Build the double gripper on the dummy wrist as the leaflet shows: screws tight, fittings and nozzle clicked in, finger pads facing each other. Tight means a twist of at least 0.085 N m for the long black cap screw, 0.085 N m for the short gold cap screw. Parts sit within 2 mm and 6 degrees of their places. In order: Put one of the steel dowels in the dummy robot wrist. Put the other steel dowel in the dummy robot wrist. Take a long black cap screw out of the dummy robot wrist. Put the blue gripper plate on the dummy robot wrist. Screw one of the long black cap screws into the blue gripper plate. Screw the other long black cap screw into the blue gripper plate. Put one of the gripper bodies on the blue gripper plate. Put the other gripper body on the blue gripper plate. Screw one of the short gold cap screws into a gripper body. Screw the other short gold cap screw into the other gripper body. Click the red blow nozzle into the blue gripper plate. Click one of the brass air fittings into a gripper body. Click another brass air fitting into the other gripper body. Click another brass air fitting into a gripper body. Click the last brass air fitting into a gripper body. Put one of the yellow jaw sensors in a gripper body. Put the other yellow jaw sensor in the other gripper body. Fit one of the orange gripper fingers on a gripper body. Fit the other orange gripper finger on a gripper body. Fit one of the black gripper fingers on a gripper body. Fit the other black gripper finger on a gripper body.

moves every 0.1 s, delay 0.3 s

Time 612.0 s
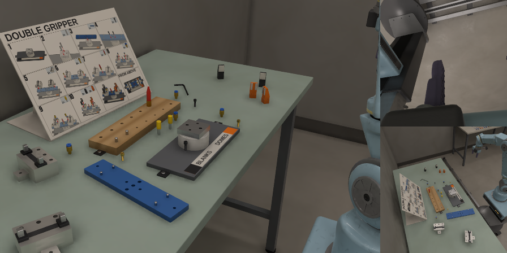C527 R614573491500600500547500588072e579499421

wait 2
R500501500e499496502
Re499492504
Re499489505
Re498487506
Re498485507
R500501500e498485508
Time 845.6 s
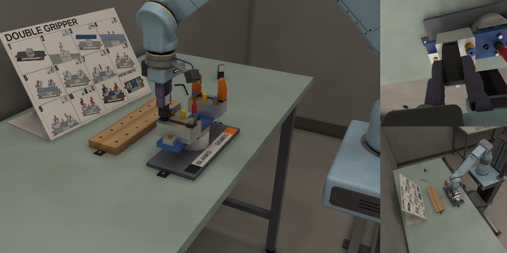C527 R486601475500600500546500589020e553506457

hold
R500502500500500500515
R500502500500500500507
hold
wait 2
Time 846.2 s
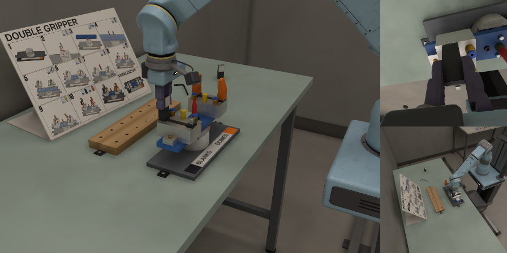C527 R486601475500600500546500589024e553507457

hold
R500498500
R499495499
R499486499
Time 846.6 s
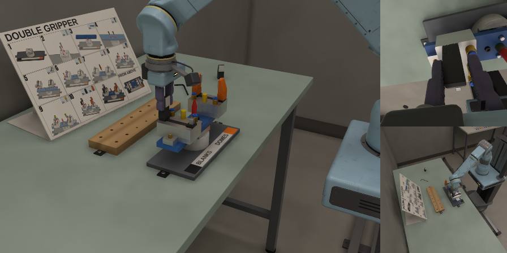C527 R486601475500600500547500589028e553507457

R500476500
R501464501
R502458506500501500500
R507469525500505500500
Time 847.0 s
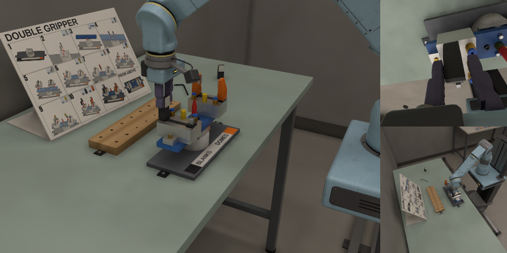C527 R486597474500600500547500589028e555504457

R513487546500508500506
R516503557500510499500
R516512558500511499500
R516516557500511500500
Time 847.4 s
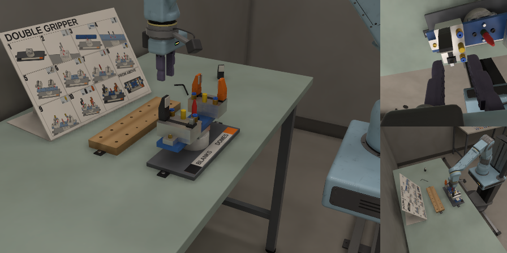C527 R488582482499600500551500586028e561499462

R516516558500511500500
R517515557500510500500e493508524
R516516556500510500500
R516516555500511500500
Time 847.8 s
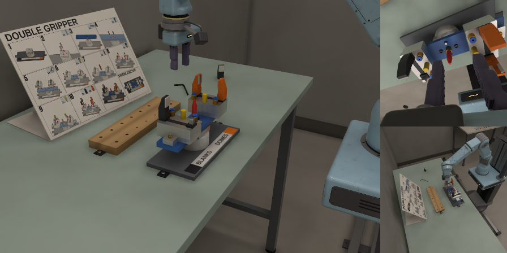C527 R496587507500600500564500577034e559500474

R516515557500511500500
R516516558500511500500
R516516557501510500500
R516516557501510500500
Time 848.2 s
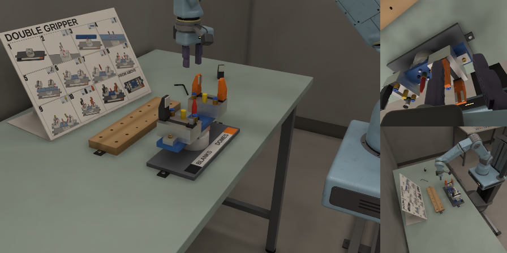C527 R502593529500600500574500567034e556504483

R516516556500511501500
R517516557500511501500
R517516557500510500500
R516516556500510500500
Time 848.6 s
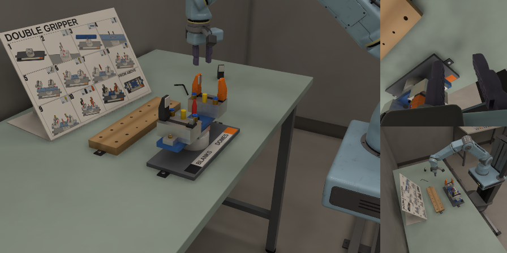C527 R509600554500600500584500554034e554511498

R516516555500511500500
R516516556501511500500e503535538
R516516557501511500500e506539540
R516516555500510501500e511542541
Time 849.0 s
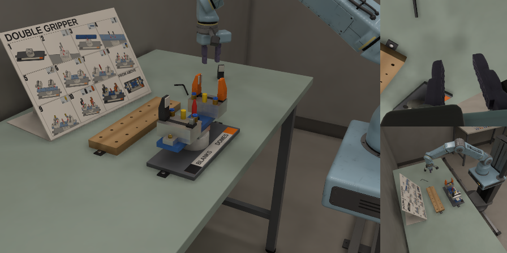C527 R517608582500600499592500538034e554526520

R516514552500509501500
R512512542500508500500
R508509530500506500500
R504505516
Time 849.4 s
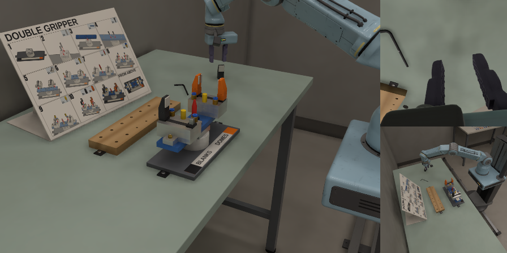C527 R523614604500600500597500525034e557540534

R501501505501501501500
hold
R500500499
hold
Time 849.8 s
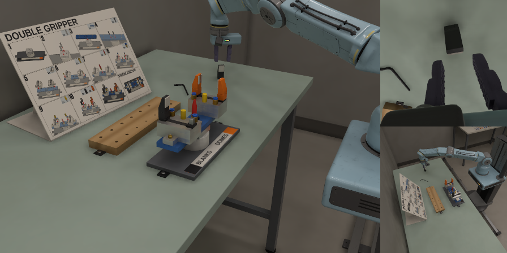C527 R528618618500600500599500516034e563555546

hold
hold
hold
R500505505500501500500
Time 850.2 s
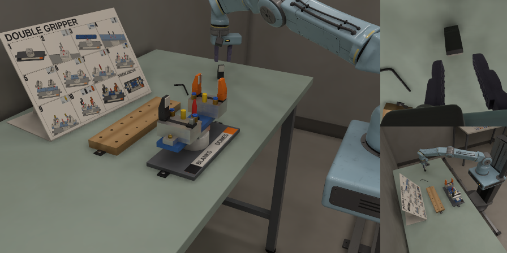C527 R528618618500600500599500516034e563554545

R501511508500502500500
R502517507
R501518502
R500517500
R501516500
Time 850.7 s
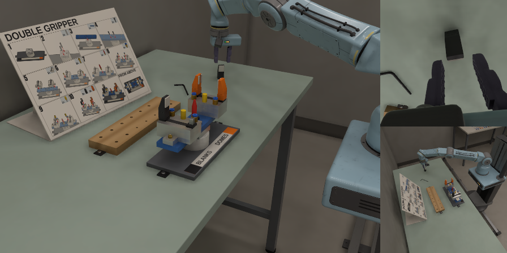C527 R528621619500600500599500514034e564558547

R501509501
hold
R500500500
R500500500500500500466
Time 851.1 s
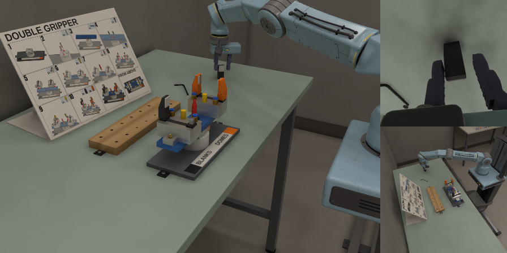C527 R528629620500600500599500514034e564563548

hold
hold
hold
hold
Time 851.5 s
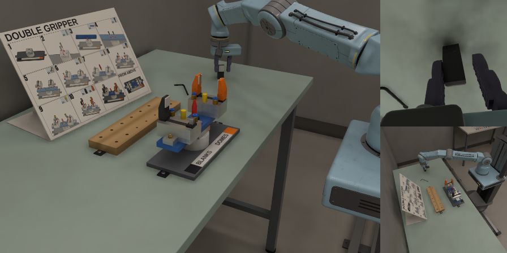C527 R528629620500600500599500514025e564563548

hold
R500488499
R500477497500498500500
R498474487500489500500
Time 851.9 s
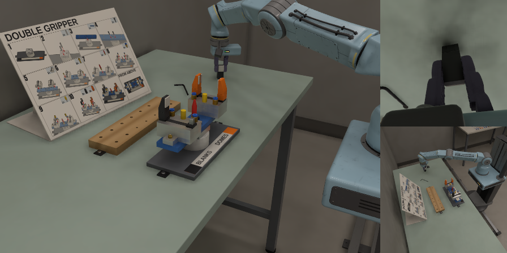C527 R528629620500600500599500514021e564563548

R496479475500480499500
R494481466500474499500
R494483462500471500500
R494485462500470500500
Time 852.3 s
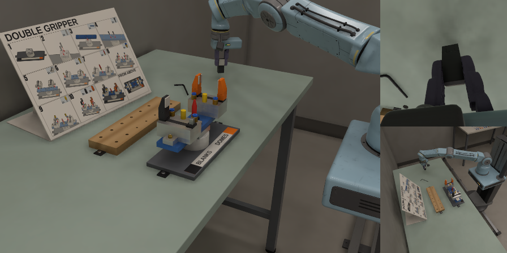C527 R528622618499600500598501521020e563555546

R494484461500469499500
R494484460500469499500
R494484461500470500500
R494484461500470500500
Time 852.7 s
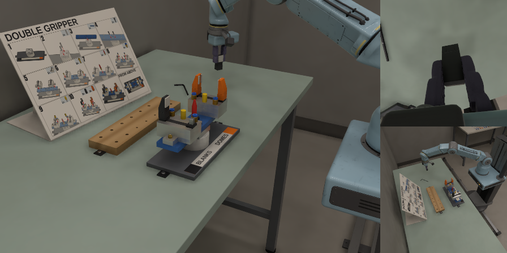C527 R525614602499600500580500559020e560535534

R494484461500470500500
R494484461500469500500
R495485462500470500500e507476478
R494485461499470500500
